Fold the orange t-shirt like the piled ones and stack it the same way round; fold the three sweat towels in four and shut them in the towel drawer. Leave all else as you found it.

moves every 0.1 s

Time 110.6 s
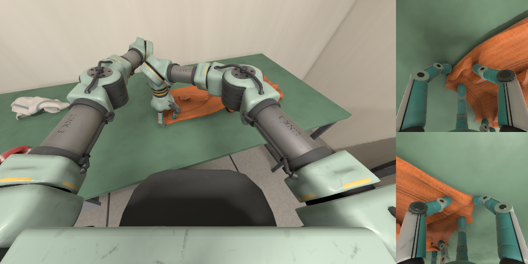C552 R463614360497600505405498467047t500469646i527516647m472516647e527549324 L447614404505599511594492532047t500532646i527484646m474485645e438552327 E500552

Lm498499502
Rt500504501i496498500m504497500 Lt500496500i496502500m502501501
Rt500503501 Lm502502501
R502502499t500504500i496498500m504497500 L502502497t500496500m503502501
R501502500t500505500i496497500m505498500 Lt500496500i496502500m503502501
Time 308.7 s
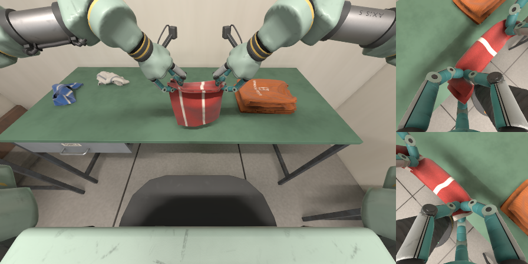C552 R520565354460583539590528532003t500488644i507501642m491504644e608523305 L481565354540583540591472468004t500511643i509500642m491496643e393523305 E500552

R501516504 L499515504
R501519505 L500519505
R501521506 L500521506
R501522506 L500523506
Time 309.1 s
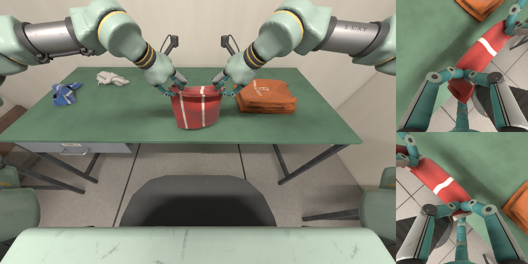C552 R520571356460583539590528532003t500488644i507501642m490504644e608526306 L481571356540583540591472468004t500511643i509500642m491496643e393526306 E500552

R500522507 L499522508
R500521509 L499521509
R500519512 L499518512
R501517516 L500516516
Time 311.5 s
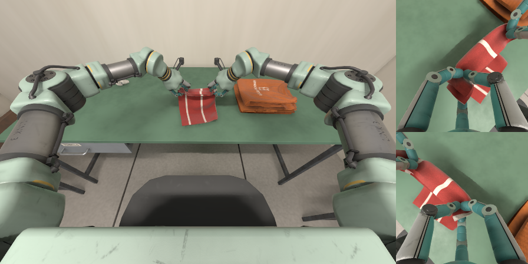C552 R520603399459580545591530529003t500489644i507500642m491505644e591550320 L481603399541579545591470471004t500511643i509500642m491496643e410551320 E500552

R501517500502500501500 L499518500502500499500
R501518495502499501500 L499517495502501498500
R501518489502498501500 L499518488502502498500
R501518484502497501500 L499518484502503499500
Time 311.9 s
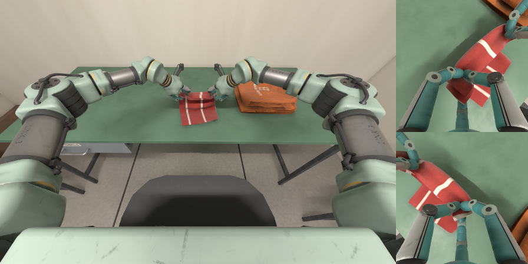C552 R520609398457578546590531531003t500489644i507500642m491505644e592555319 L481609398543578546590468469004t500511643i509500642m491496643e409555319 E500552

R501517481502497501500 L499517481502503499500
R501516480502497502500 L499517480502503499500
R501516479501497502500 L499516479501503498500
R501515479501497502500 L499516478501503498500
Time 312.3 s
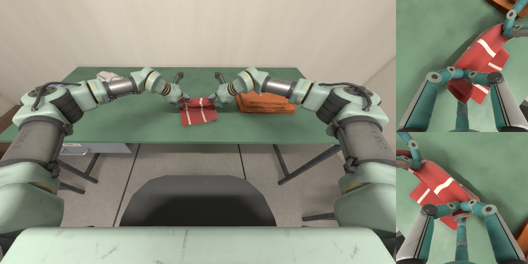C552 R520615392454576545588532535003t500489644i507500642m491505644e596559316 L481615392546576546588468466004t500511643i509500642m491496643e404559317 E500552

R500514478501497501500e511508493 L499515478501503499500
R500513478502497501500 L499513478502503499500
R500511480502497501500 L499512480502503499500
R501509483501497501500 L499509483501503498500e492507494
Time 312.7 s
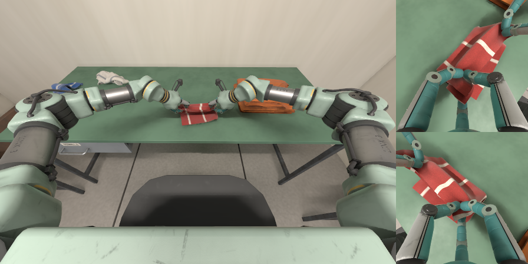C552 R520619386452575545586533538003t500489644i507500642m491504644e601561314 L481619386548575546587467462004t500511643i509500642m491496643e400563314 E500552

R501506489501498501500 L500505489
hold
R500500497 L500500497500501500500
hold
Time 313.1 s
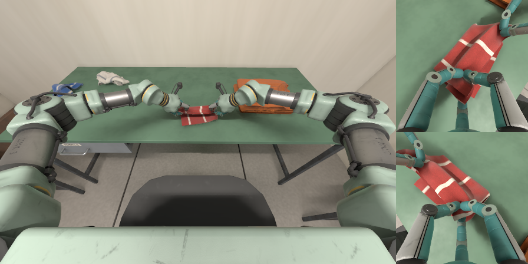C552 R520621384450574545586533540003t500489644i507500642m491504644e602563313 L481621384550574545586466461004t500511643i509500642m491496643e398564313 E500552

hold
hold
R501501499499499499500 L501501497500501501500
R502505499498499498500 L502504495499501502500
R503509500498498498500 L503508492498502503500
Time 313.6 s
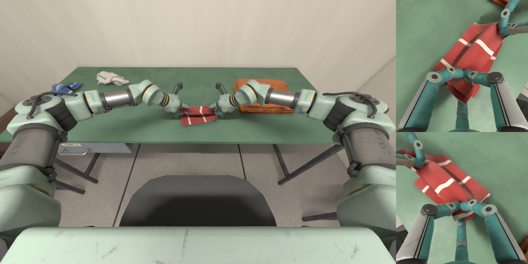C552 R520622384451575544586533540003t500489644i507500642m491504644e602563313 L481622383549575544586467460004t500511643i509500642m491496643e399564313 E500552

R503511500498498497500 L504511491498502503500
R503512500498497497500 L504513490498502503500
R503513500498497497500 L505514489498503503500
R504513500498498497500 L505513489498503503500
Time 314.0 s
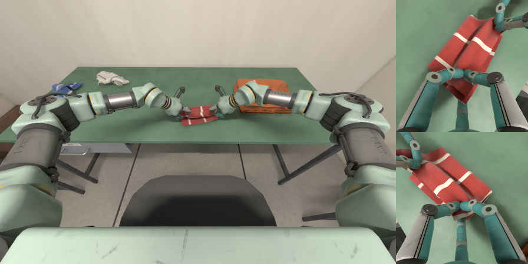C552 R521626384452578541585531542003t500489644i507500642m490504644e600563314 L483626381548577541586469459004t500511643i509500642m491496643e400565314 E500552

R504512500498498497500 L505512489498503503500
R504510500498498497500 L504510491497502503500
R503508500498498497500 L503508493497502503500
R502504500498498498500 L501504495
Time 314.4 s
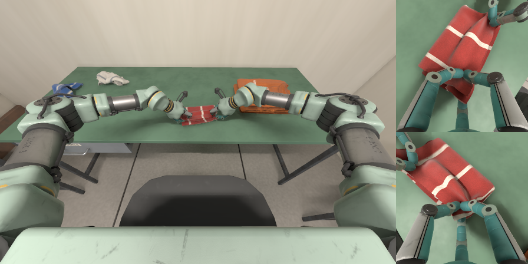C552 R522630385453580537585530543003t500489644i507500642m490504644e599564315 L484630378547580537585470457004t500511643i509500642m491496643e402566315 E500552

hold
R500499499
L499499498
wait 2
R501498499t500523485i473488477m530484474 Lt500480487i472511477m529515475
R501497499500500499500t500508494i488497491m515493489 L499498499500501501500t500494495i487503491m514507490
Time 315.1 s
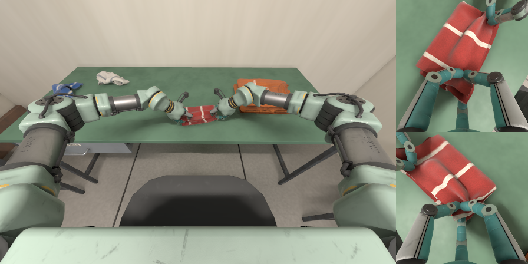C552 R522631385453581536585530544003t500488644i507501642m490504644e598565315 L485631377546581536585471457004t500511643i509500642m491496643e402566315 E500552

Rt500490501i509509502m494505500 L499497499t500510502i507491502m493495501
R501496499499499498500t500484503i517513504m486510502 L499496499499501501500t500516504i515486504m486490503
Rt500483504i518515505m484510503 L499496499499501501500t500517504i517485504m485489503
R499496499t500490502i514510503m489507502 L500496499499501501500t500510502
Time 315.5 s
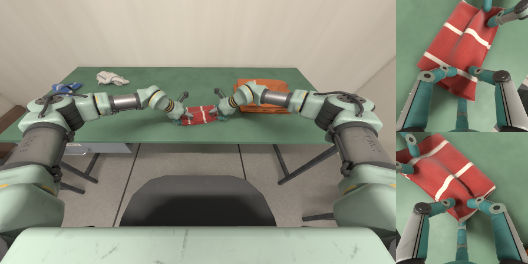C552 R523630385454582535585529544033t500474646i521511646m479512646e598564315 L484630377546582535585471456034t500526646i520488646m479488646e402565315 E500552

R499496499499499499500t500498500i505503501m496502501 L500496499499502501500t500502500i504497501m496497501
R500496499499499499500i500499500 Lt500499500
R500496499499499498500i498499500m501499500 L500496499499501502500i499501500m501501500
R500496499 L500497499499501502500
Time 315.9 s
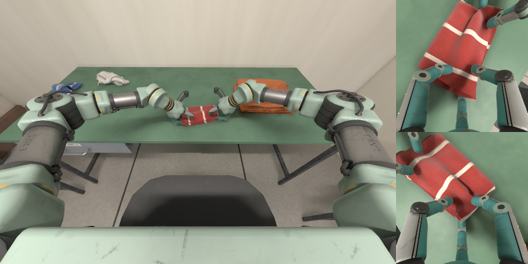C552 R523630385455583533585528545041t500472646i525514647m475514647e597563316 L484630377545583534585472455042t500528647i525485647m475485647e403564316 E500552

R500496499499498499500 L500496499
R500496499499498499500 L500497499499501501500
L500496499499501501500
R500497499499499498500
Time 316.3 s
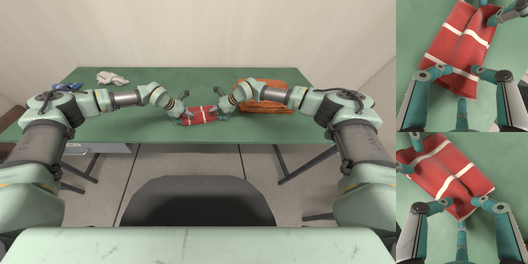C552 R523629385456584532584527546040t500472646i524514647m476514647e596562316 L484629378544584532585473455041t500528647i525485646m475486647e404563316 E500552

R500497498 L499496499500501501500
L499497498499501501500
R502497497500499499500 L497497497499501501500
R505497495 L495498495
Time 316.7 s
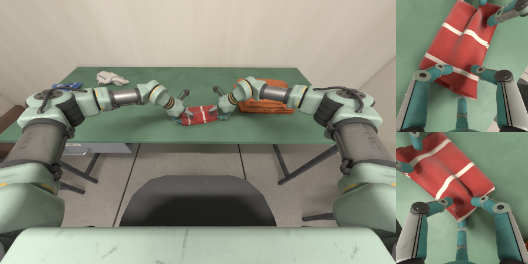C552 R523629385457585531585526546040t500472646i524514647m476514647e596561317 L484628377544584531585473454041t500528647i525485646m475486647e404562316 E500552

R510497492 L490498492
R514498489 L486498489
R517498486 L482498486
R520498485 L481498485
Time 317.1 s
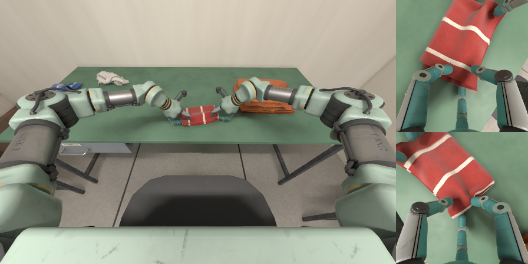C552 R527628382457585531584526547040t500472646i524514647m476514647e600560314 L480628375544585531585473454041t500528647i525485646m475486647e400561314 E500552

R521497485 L479498484
R522497485 L478498485
R522497487 L478498487
R520497489 L479497489
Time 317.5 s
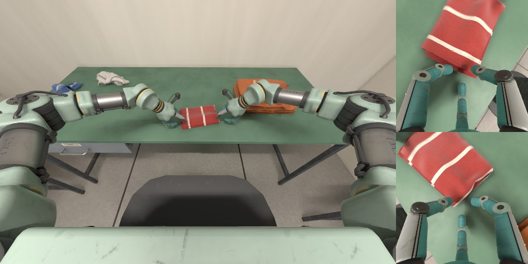C552 R534628378457585531584526547040t500472646i524514647m476514647e607560310 L473628370544585531585473454041t500528647i525485646m475486647e393561310 E500552

R519493492499501499500 L481493492499499502500
R518487494498503498500 L482487494498498503500
R518479496497504496500 L483479496497497504500
R517472496496504496500 L483472496497496504500
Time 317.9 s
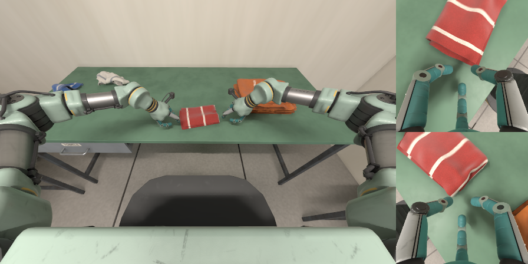C552 R540625376459586530586525544040t500472646i524514647m476514647e611557307 L467625368541586530586475456041t500528647i525485646m475486647e389558307 E500552

R516467497496504495500 L483467497497496504500
R515466497496504496500 L484465497497496504500
R513469497497504496500 L487468497497496504500
R510474497497503496500 L490474498497497504500
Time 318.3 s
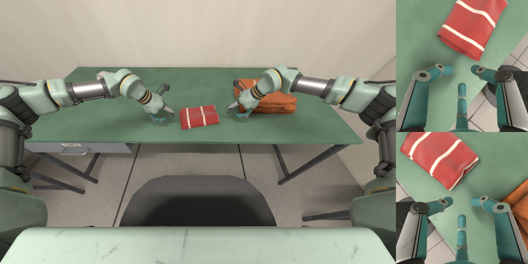C552 R546615375465589529589523539040t500472646i524514647m476514647e613550306 L461615368536589529589477461041t500528647i525485646m475486647e387550306 E500552

R506483498 L494483498497498503500
R503490499498501498500
hold
L499498499
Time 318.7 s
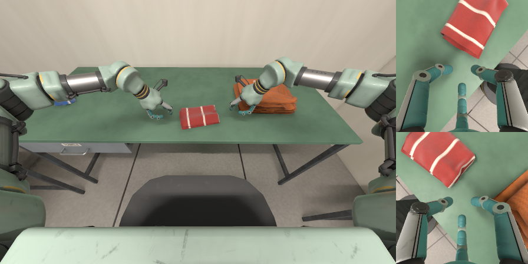C552 R547611375468591527590521537040t500472646i524514647m476514647e612546306 L460611367533590527590478463041t500528647i525485646m475486647e387547306 E500552

hold
hold
R501496495499506501500t500498500i502501500m498501500 L496496497499492499500t500502500i502499500m498499500
R502493491498511502500 L492494494498485498500
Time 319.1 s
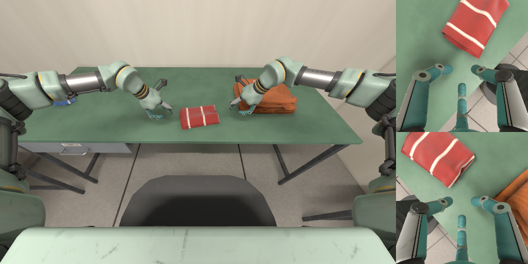C552 R547610374468591527591522534042t500471646i525515647m475514647e612546306 L459610367532591528592478467043t500529647i525485647m475486647e387547306 E500552

R503490487497515502500i502501500 L487491492497479497500
R503488484496517502500 L483489490497477497500
R504486482496517503500 L481487489497477497500
R505485480496518503500 L478486489497476497500e487492487
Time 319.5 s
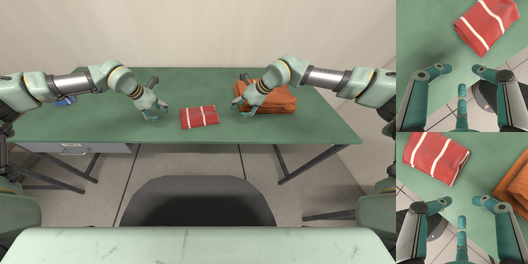C552 R549607370471591529595526516044t500470646i526515647m474515647e615544304 L453607365528591532596474491045t500530647i526484647m474485647e383546302 E500552

R506484479496517503500 L477485488496476496500
R506484478496517503500 L476485487496476496500
R506483477496517503500 L475485486496477496500
R506482477496518503500 L474485486496477497500
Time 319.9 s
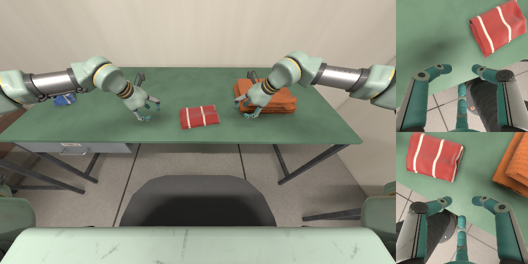C552 R551602363473591531596529496044t500470646i526515647m474515647e619542299 L445603361523591535593470519045t500530647i526484647m474485647e378543297 E500552

R506483476495518502500 L474484487496477497500
R506482477495517502500 L474484487496477497500
R506483477495517502500e506489491 L475484487496477497500
R506483478496517503500e506488490 L475485487496476497500
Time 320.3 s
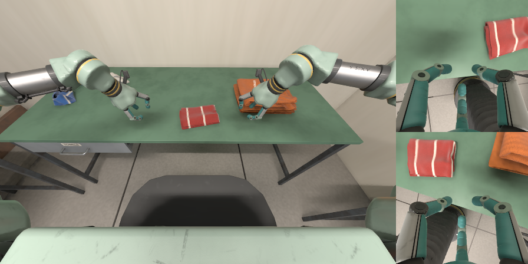C552 R553596356477592531592531475044t500470646i526515647m474515647e622539296 L437598357517592536584468543045t500530647i526484647m474485647e373541291 E500552

R506484479496517503500e506492491 L477486487496476497500
R505485480496517503500e505493492 L478487488496476496500
R505486482496518503500 L481487490497477496500
R504488484496518503500 L483489491496477497500
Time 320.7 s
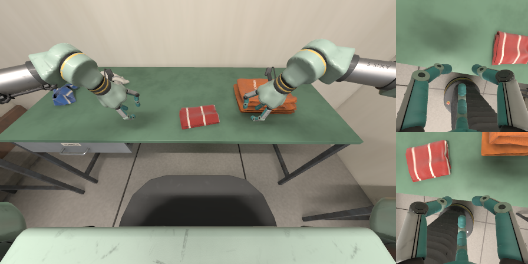C552 R555592350480593531584533456044t500470646i526515647m474515647e625536292 L429594354511593536568466566045t500530647i526484647m474485647e370540286 E500552

R503490487496517503500 L486490492496477497500
R502492489496516502500 L489492494496478497500
R502494493497512501500 L493494496498484498500
L496496497499491499500
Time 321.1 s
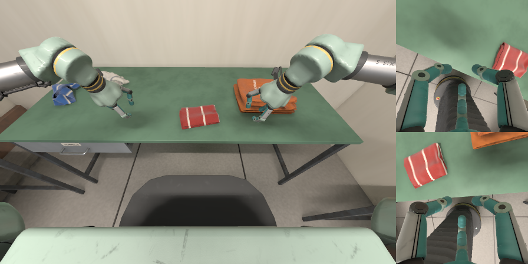C552 R556589347483594531575532442044t500470646i526515647m474515647e625534291 L426592352506594534550467580045t500530647i526484647m474485647e369539285 E500552

hold
hold
hold
hold
B501505497
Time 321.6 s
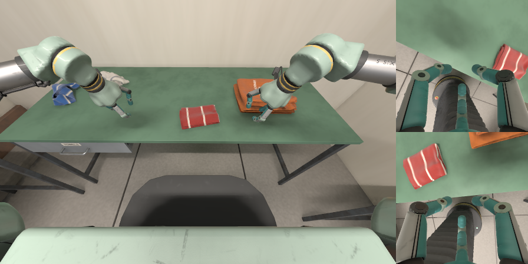C552 R556589347484594530574532441044t500470646i526515647m474515647e625534291 L425591352505594534549468581045t500530647i526484647m474485647e369539285 E500552

B502513491
B504522485
R495498499500500500500 L496501500 B507530479
B509539474
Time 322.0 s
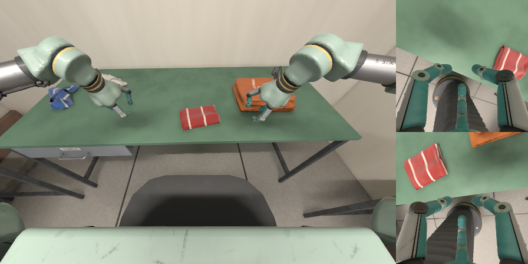C552 R555589347483594530574533441044t500470646i526515647m474515647e623534292 L425591352505594534549468581045t500530647i526484647m474485647e368539285 E500552

B510547469
B512553465
B513557461
R500499499 B514561458
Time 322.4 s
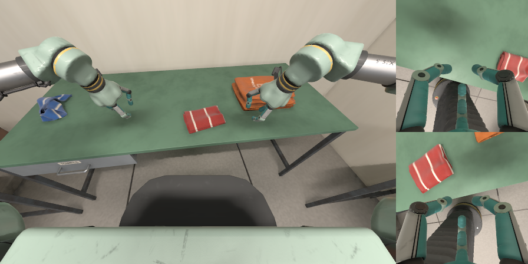C552 R555589347483594530574533441044t500470646i526515647m474515647e625534292 L425592352505594534549468581045t500530647i526484647m474485647e369539285 E500552

B515564456
B516566454
B516567454
B516566455
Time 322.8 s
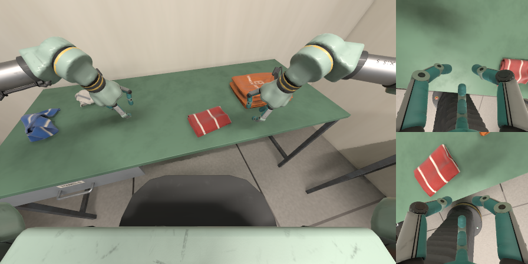C552 R556589347483594530574533441044t500470646i526515647m474515647e625534292 L426592352505594534549468581045t500530647i526484647m474485647e369539286 E500552

B515563457
B514560460
B513555463
B511549466
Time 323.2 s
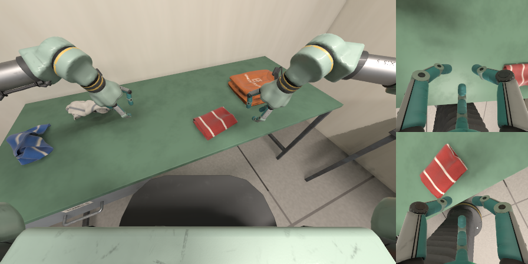C552 R556589347483594530574532441044t500470646i526515647m474515647e626534291 L426592352506594534549468581045t500530647i526484647m474485647e370539285 E500552

B509542471
B508535476
B506527482
B504518488
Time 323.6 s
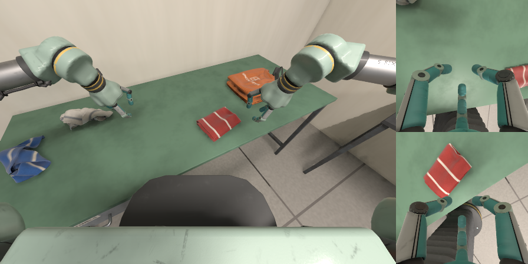C552 R556589347483594530574532441044t500470646i526515647m474515647e627534291 L426592352506594534549468581045t500530647i526484647m474485647e371538285 E500552

B502509494
hold
hold
hold
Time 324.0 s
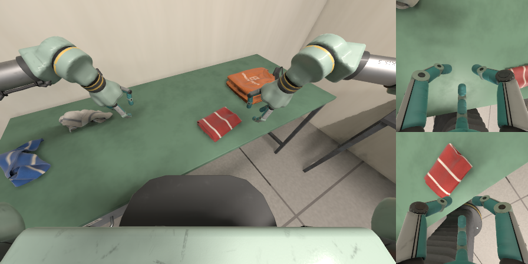C552 R556589347483594530574533441044t500470646i526515647m474515647e626534291 L426591352505594534549468581045t500530647i526484647m474485647e369538285 E500552

hold
hold
hold
hold
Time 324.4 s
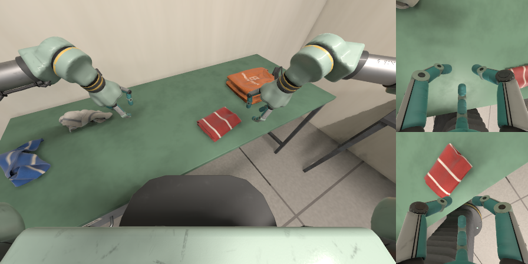C552 R556589347483594530574532441044t500470646i526515647m474515647e625534291 L426592352505594534549468581045t500530647i526484647m474485647e369539285 E500552

hold
hold
E512498
E538495
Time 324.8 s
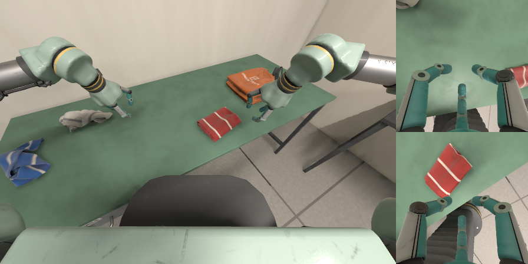C552 R557589346483594530573532440044t500470646i526515647m474515647e626534290 L427592352506594534550468581045t500530647i526484647m474485647e370539286 E501552

E572492
E599489
E611488
E602489
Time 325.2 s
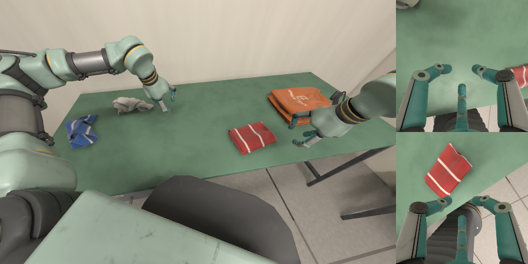C550 R593590318495594534547532418044t500470646i526515647m474515647e638535241 L474592370517594530575468558045t500530647i526484647m474485647e397539328 E521550

E575492
hold
hold
hold
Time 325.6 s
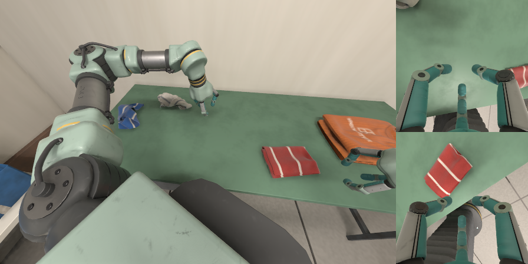C548 R612591292504594534525532409044t500470646i526515647m474515647e636535206 L509593372524594525587468537045t500530647i526484647m474485647e425540350 E536548

hold
hold
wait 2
L492501505501499501500t500501500
L484503512502497502500
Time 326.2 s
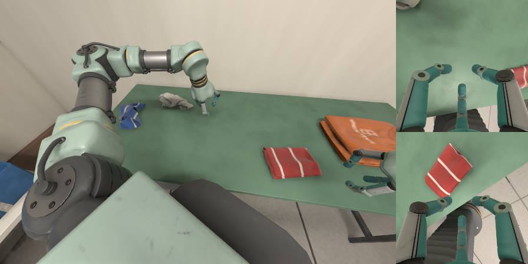C548 R612591291504594534525532409044t500470646i526515647m474515647e636535205 L509593372524594525587468537045t500531647i526484647m474485647e425540351 E536548

L476505519503496503500
L471506523504496503500
L466508526504496503500
L463509528504496503500
